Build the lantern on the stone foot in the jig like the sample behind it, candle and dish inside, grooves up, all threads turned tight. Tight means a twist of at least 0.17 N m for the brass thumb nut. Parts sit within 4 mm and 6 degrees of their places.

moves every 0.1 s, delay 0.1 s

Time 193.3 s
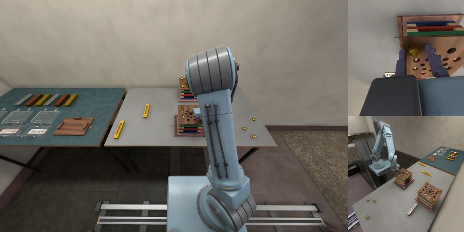C549 R543638365500600500413500450037e520531310

R494500506500442500500
R493500504500443501500
R492500503500443501500
R492500501500442500500
R492500499500442500500
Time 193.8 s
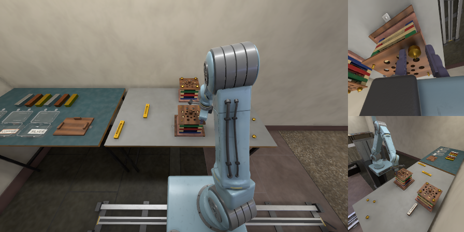C549 R540638367500600500493500400037e529529310

R492500497500443500500
R492500496500442500500
R493500494500442501500
R495500493500442501500
R497499493500442500500
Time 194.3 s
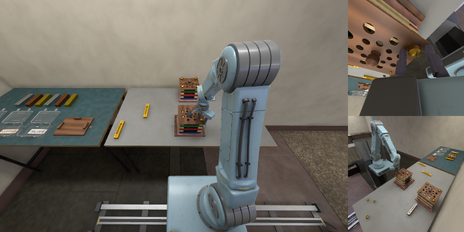C549 R536638365500600500585500448037e537528309

R498500492500442500500
R500500491500442500500
R503500491500442501500
R504500492500442501500
R506500494500442501500
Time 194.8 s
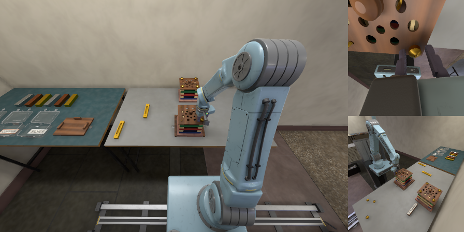C549 R536638361500600500580500560037e546527307

R506500495500443500500
R507500496500445500500
R508500498500445501500
R509500500500445501500
R508500501501445501500
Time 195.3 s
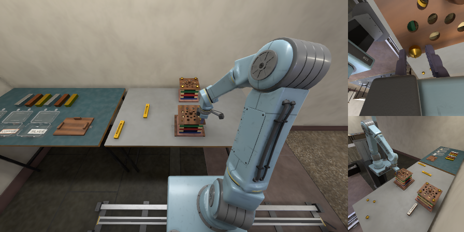C549 R540638359500600500487500599037e556527306

R507500503501445501500
R507500505500445500500
R506500506500444500500
R503501506500450501500
R501501506500459501478
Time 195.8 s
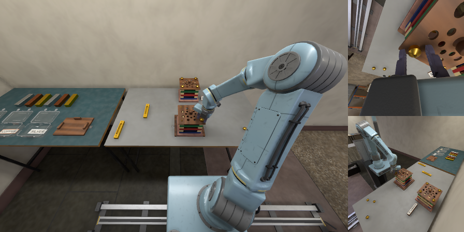C549 R543638361500600500413500549037e567530308

R498501505500473500500
R497501502500488500500
hold
hold
R500501498500515500500
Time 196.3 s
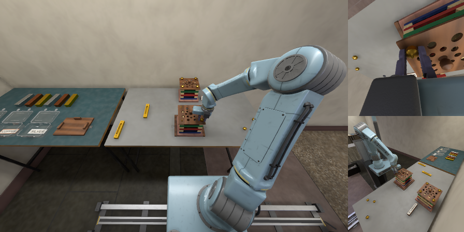C549 R542638363500600500402500518024e569532309

R499501496500531500500
R498501496500544500500
R497501495499552499500
R496501496499556499500
R495501497499556500500
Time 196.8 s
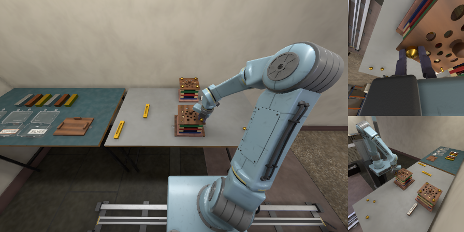C549 R541638361500600500437500578024e561529308

R495501498500555500500
R495501499500556499500
R494501500499556499500
R494501502499558499500
R495501503499559500500
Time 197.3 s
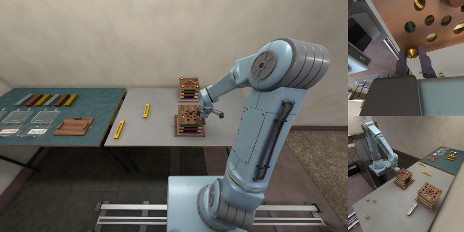C549 R538638361500600500546500589024e550527307

R496501504500558500500
R497501505500558500500
R498501505499559499500
R499501506499559499500
R501501506500558500500
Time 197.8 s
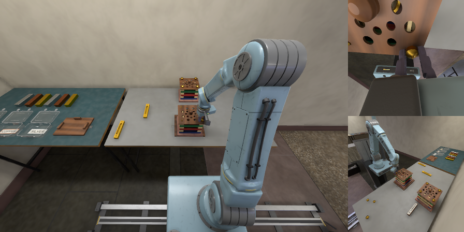C549 R536638363500600500599500511024e541527308

R502501506500558500500
R503501505500559499500
R504501504500558499500
R505501503499558500500
R506501502499558500500
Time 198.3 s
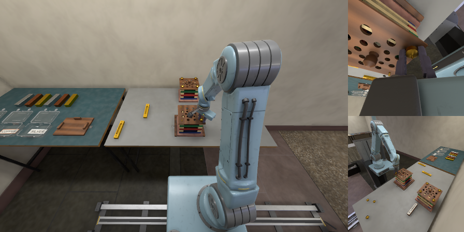C549 R538638366500600500546500411024e532529310

R506501501500558499500
R506501499500558499500
R506501498500558500500
R506501497500559500500
R505501496499558500500
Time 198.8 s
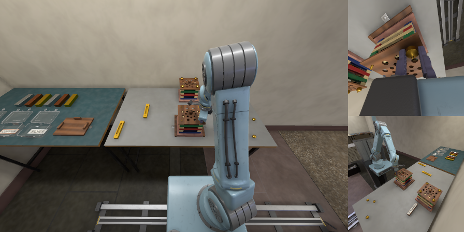C549 R541638366500600500442500419024e523530310

R504501495499558500500e483504500
R503501494500559499500
R502501494500559499500
R501501494500558499500
R500501494500551499500
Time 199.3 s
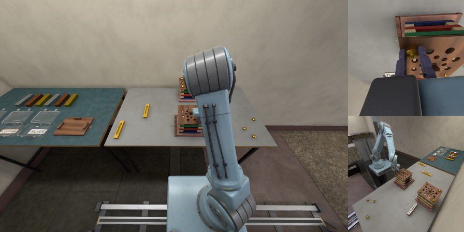C549 R542638363500600500400500503024e511534310

R499501495499542499513
R500500497499526500500
R501500498500510500500e491504500
hold
hold
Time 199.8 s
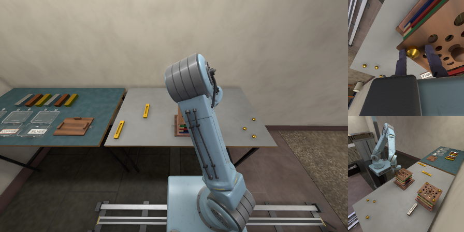C549 R542638361499600500415500553037e504537310

hold
R502499502500485500500
R504499503500469500500
R504499505500456500500
R501500507500447500500
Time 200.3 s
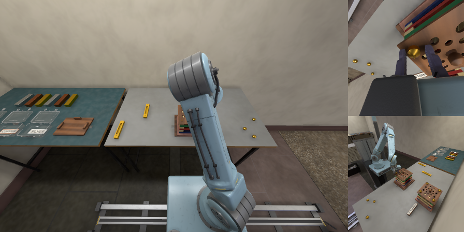C549 R543638363500600500401500515037e510534310

R499500509500443501500
R498500509500442501500
R496500507500441501500
R494500506500443500500
R493500505500443500500
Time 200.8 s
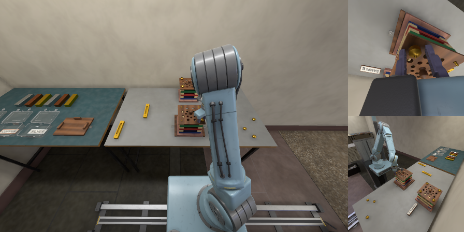C549 R542638367500600500441500420037e522531311

R492500504500442501500
R492499501500441501500
R491500499500442500500
R491500497500442500500
R492500496500443501500
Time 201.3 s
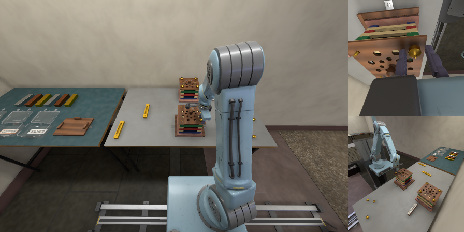C549 R537638367500600500545500411037e531529310

R494500494500442501500
R495500493500442500500
R497500492500442500500
R498500492500443501500
R500500492500442501500
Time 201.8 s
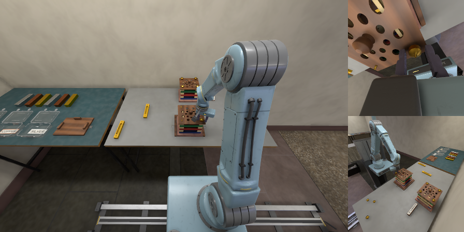C549 R535638363500600500600500498037e540527308

R502500492500442500500
R504500492500442500500
R505500493500443501500
R507500495500443501500
R507500496501444501500
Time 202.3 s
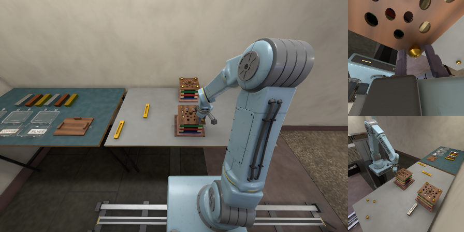C549 R537638360500600500548500588037e549526307

R508500498501445501500
R508500500500445500500
R508500502500445500500
R508500503500445501500
R508500504500445501500
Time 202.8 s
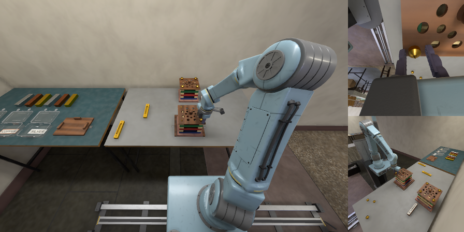C549 R541638359500600500458500591037e560528307

R506500506500445500500
R503501506500450500500
R500501506500458501478
R498501504500473501500
R497500502500488500500
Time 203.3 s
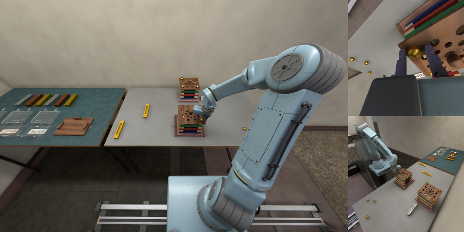C549 R543638362500600500403500524031e568531309

hold
hold
R499500499500516500500
R499500497500532500500
R498500496500543500500
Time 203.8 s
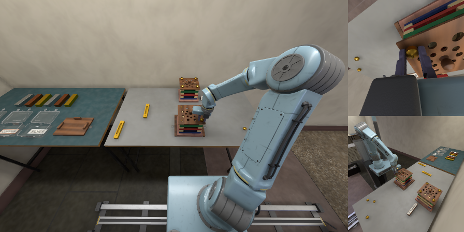C549 R542638362500600500408500540024e566531309

R497500496500551499500
R496500497500555499500
R495500497500557499500
R495500499500556500500
R494500500499556500500
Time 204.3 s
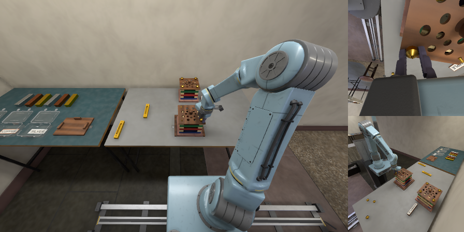C549 R540638360500600500475500597024e555527307

R494500501499556499500
R495500502499556499500
R495500503500557499500
R496500504500558499500
R497500505500558500500
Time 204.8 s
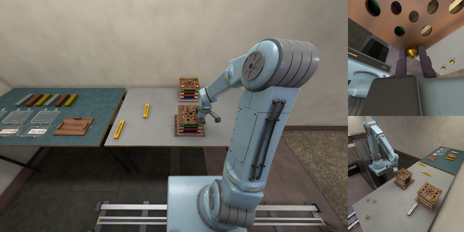C549 R537638361500600500579500561024e545527308

R498500506500559500500
R499500506500559499500
R501500506499559499500
R502500505500559500500
R503501505500559500500
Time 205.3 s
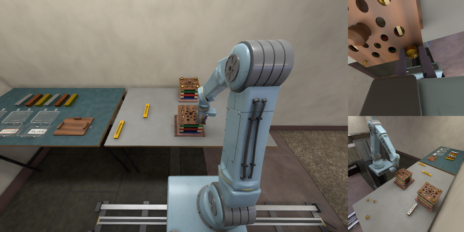C549 R537638364500600500594500467024e537528309

R504501504500558499500
R505501503499558499500
R506501502499558500500
R506501501500560500500
R506501499500559499500
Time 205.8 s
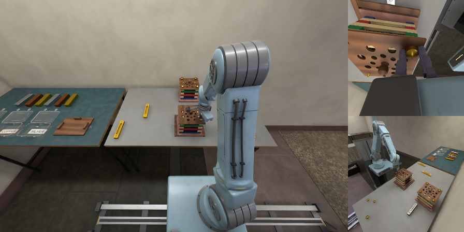C549 R539638366500600500501500400024e528529310

R506501498499558499500
R505501497499559500500
R505501496500559500500
R504501495500558499500
R503501494500559499500
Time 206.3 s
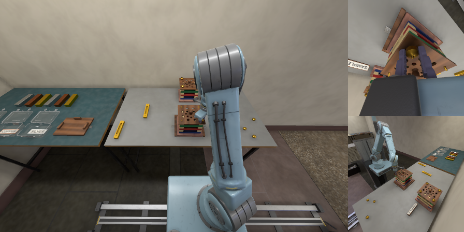C549 R542638365500600500412500453024e517532310

R501501494500559499500
R500501494500558499500e476509500
R499500495500553499500
R499500496500543500513
R499500497500528500500e480510501
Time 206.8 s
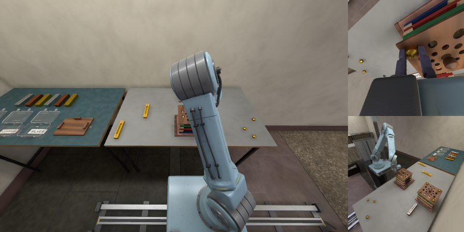C549 R542638362499600500413499549024e505537310

R501500498
hold
hold
hold
hold
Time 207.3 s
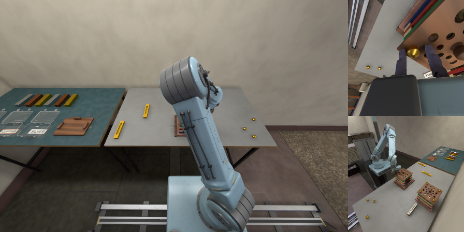C549 R542639361500600500418500558037e502538310

hold
R503499501500486500500
R504499502500469500500
R504499505500455500500
R502500508500446500500
R500500509500442500500
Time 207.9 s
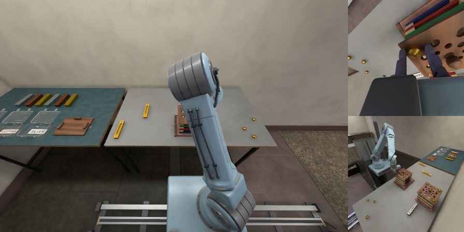C549 R543638363500600500401500510037e511534310

R498500508500442501500
R496500507500442501500
R495500506500442500500
R493499505500441500500
R492500504500441501500
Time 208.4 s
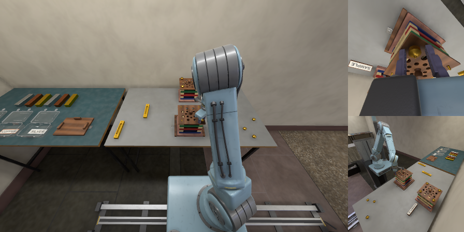C549 R542638367500600500446500416037e523531311

R492500502500441501500
R491500500500441500500
R491500498500441500500
R492500496500442500500
R494500494500442501500
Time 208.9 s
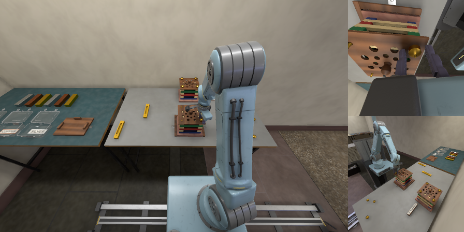C549 R537638367500600500551500414037e532529310

R495500493500441500500
R497500493500441500500
R498500492500441500500
R500500491500442501500
R501500491500441501500
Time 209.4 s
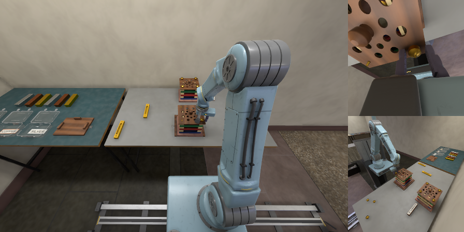C549 R535638363500600500598500517037e541527308

R504500492500441500500
R505500494500442500500
R506500495500443501500
R508500496500443501500
R508500497500444500500
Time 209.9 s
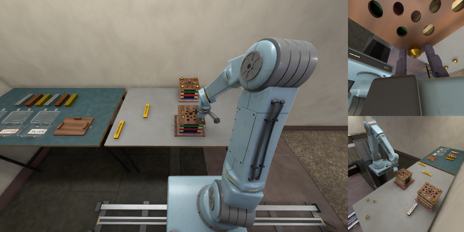C549 R538638359500600500530500595037e550527307

R508500499500444500500
R508500501500445501500
R508500503500444501500
R507500505501444501500
R506500506500444501500
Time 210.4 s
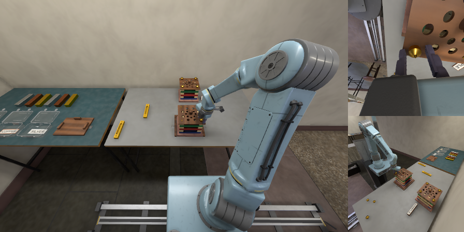C549 R542638360500600500441500580037e561528307

R504501506500449500500
R501501506500458500478
R498501505500472501500
R498500503500489501500
R498500500500498500500
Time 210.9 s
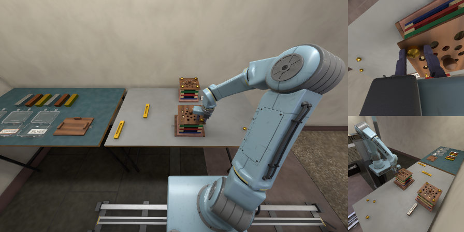C549 R542639363499600500402500518024e568531309

hold
hold
R499500498500514500500
R499500496500530500500
R498500495500543499500
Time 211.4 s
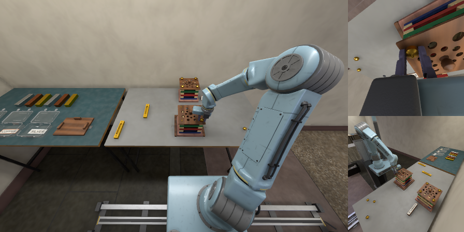C549 R542639362500600500405500532024e565531309

R497500495499552499500
R495500496499556500500
R495500497500557500500
R494500498500556499500
R494500499499557499500
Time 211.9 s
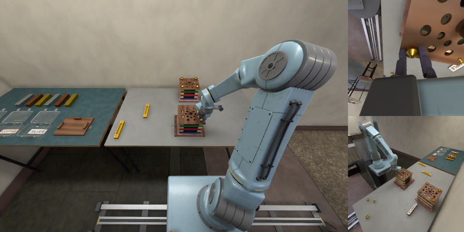C549 R540639360499600500473500596024e555528308

R494500501499557500500
R494500502500557500500
R495500503500556499500
R496500504499556499500
R497500505500556499500
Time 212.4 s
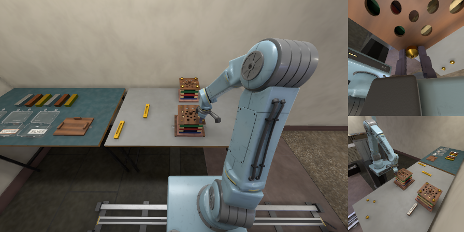C549 R537639361500600500571500570024e545527308

R498500506500556500500
R499500506500556500500
R500500506500556499500
R502500506500556499500
R503500506500556499500
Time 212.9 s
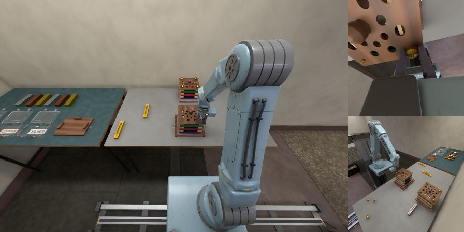C549 R536639364500600500596500472024e536528309

R504500505499556500500
R505500504500556500500
R506500503500556499500
R507500502499556499500
R507500500499556499500
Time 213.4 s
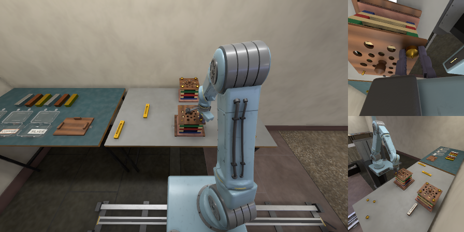C549 R539639366500600500523500403024e528529310

R507500499500556499500
R506500497500556499500
R506500496500556500500
R505500495500556500500
R504500495499556499500
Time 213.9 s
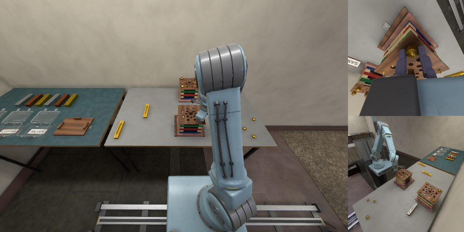C549 R541639365500600500427500431024e519532310

R503500494499557499500
R501500494500556499500
R500500494500556500500
R499501494500555500500
R498501495500547499500
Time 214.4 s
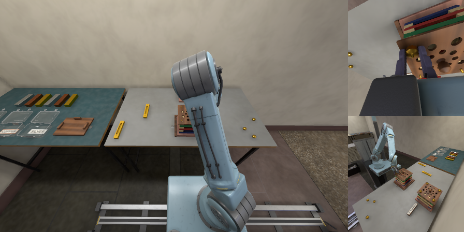C549 R542639362499600500404499529024e505537310

R498501496500537499512e471517502
R500501498500521500500e477515503
R501501498
Re495504501
hold
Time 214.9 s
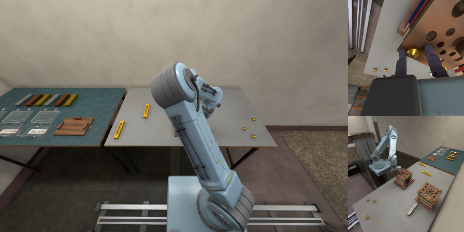C549 R542639361500600500427499568037e496543311

R500500500
hold
hold
hold
R502499500500487500500
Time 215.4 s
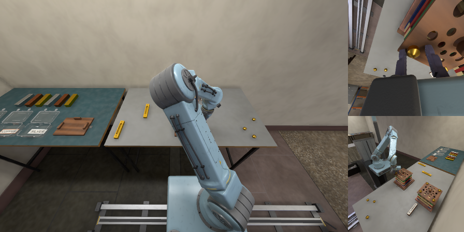C549 R542639361500600500426500568037e495543311

R504499502500471500500
R505499504500458500500
R503500506500451500500
R500500507500456501500
R497501505500465501478
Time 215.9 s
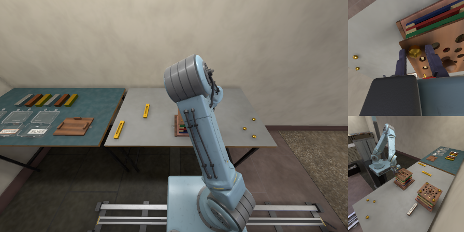C549 R543638363500600500400500501037e507536311

R496501502500480500500
R497500501
hold
hold
R500500499500514500500
